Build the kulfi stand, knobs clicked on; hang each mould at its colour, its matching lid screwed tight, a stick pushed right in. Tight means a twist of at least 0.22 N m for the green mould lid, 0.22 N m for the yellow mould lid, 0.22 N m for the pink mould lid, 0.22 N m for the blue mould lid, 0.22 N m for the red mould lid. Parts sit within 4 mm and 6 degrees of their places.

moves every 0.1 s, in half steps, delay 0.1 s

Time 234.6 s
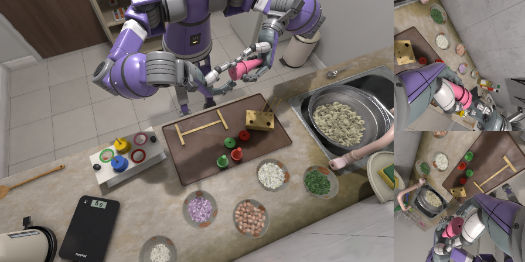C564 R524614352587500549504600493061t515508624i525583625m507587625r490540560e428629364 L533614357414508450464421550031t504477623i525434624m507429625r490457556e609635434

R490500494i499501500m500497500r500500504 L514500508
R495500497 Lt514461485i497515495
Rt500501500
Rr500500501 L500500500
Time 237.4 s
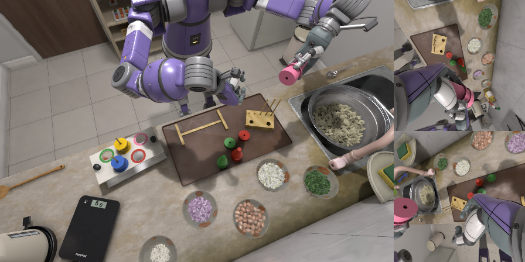C564 R538630357558532575517585450010t517529606i518564608m506543574r490540566e444630361 L571614353426504433500400494032t516478624i524432625m506431625r490457556e613632442

R545540519457466498500t500503497i501490496m500500498r500500498 L533500496516492512500
R545538519457468498500t500501500i499500500m500501500r500501500 L518500497509496505500
R545538519456468500500t500504499i500497499m500500499r500500499 L506500497503498502500
R543538518456468500500t500500501i499504502m500500501r500500501
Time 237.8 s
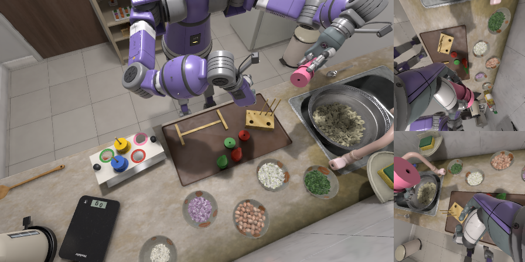C564 R547640361539556573533565432005t518531605i518560606m506544574r490540565e453630361 L577614352429506430508402484032t516478624i524432625m506431625r490457556e613630441

R542538519456470500500t500500501e531492502
R542536519455470502500
R544538520452470503500
R543538522454472504500i500501500
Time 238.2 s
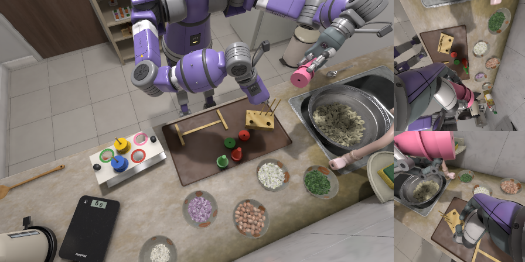C564 R555649364522579557550541424006t518532606i518562608m506543574r490540566e461629362 L577614352429506430508402484032t516478624i524432625m506431625r490457556e613630440

R542538524454472504500
R543538522453472505500
R543540522454472508500
R538536522457474507500
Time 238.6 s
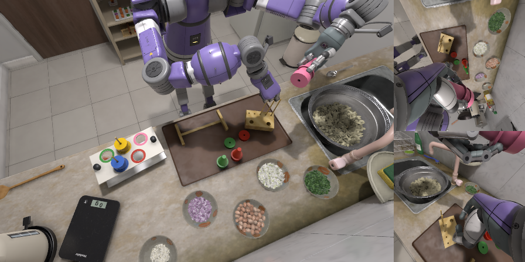C564 R564658368509595530566517426006t518532607i518563608m506543574r490540566e469628363 L577614352429506430508402484032t516478624i524432625m506431625r490457556e613630441

R533532519461478508500
R526526515468484507500
R517520510479488504500
R509510505489492503500e510492503
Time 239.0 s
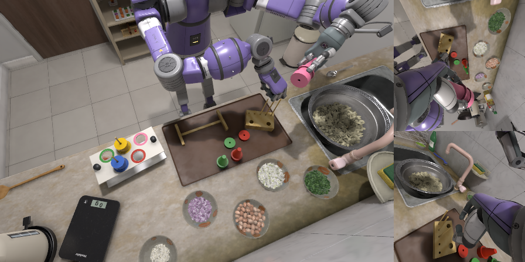C564 R571665371501600504576502435006t518532607i518563608m506543574r490540566e478627366 L577614352429506430508402484032t516478624i524432625m506431625r490457556e613630441

R503504502
hold
hold
R499506502
R499514502
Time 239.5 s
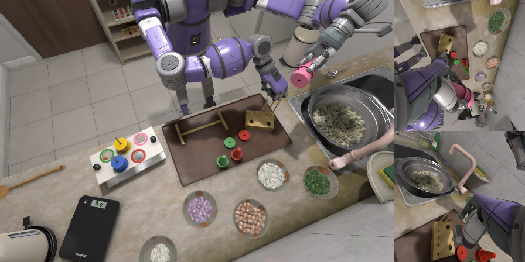C564 R571666371500600501577501437006t518532607i518563608m506543574r490540566e479626366 L577614352429506430508402484032t516478624i524432625m506431625r490457556e613630441

R500524500
R500532500 Lt504459484i497519494m499520491
R500540500498500499500
R499544502t500503500i500497500
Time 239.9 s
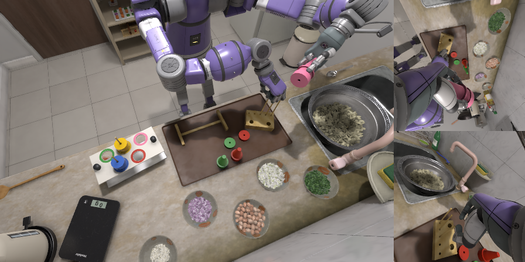C564 R571671371499600501577501436006t518532607i518563608m506543574r490540566e479628366 L577614352429506430508402484032t515478624i524431625m506431625r490457556e613630441

R499542502t500505500i500495500
R500534500
R500518500i501495500
Ri501495500
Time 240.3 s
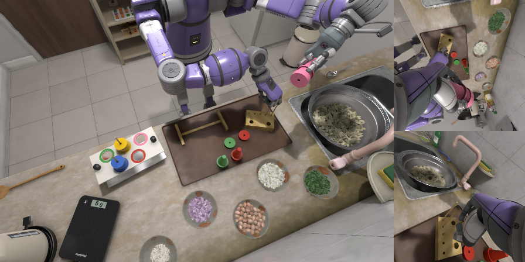C564 R571679371500600500577500437001t518536607i518559608m506543574r490540566e479634367 L577614352429506430508402484032t515478624i524431625m506430625r490457556e613630441

R500500500t500501500i501495500
Rt500502500i500495500
Rt500498500i500498500
Rt500501498i500498498m500500499r500500499
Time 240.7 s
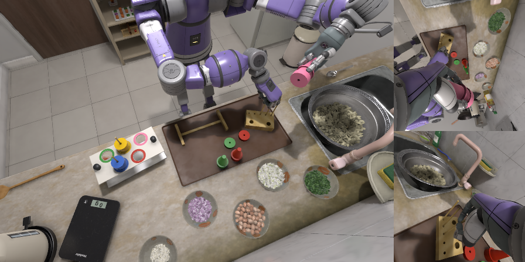C564 R571680371500600500577500436000t518537607i519554609m506543574r490540566e479634367 L577614352429506430508402484032t515478624i524431625m506430625r490457556e613630441

Rt501502497i501498497m500500497r500500497
Rt501505498i501497498
Rt500504499m500500497r500500497
Rm500500497r500500497
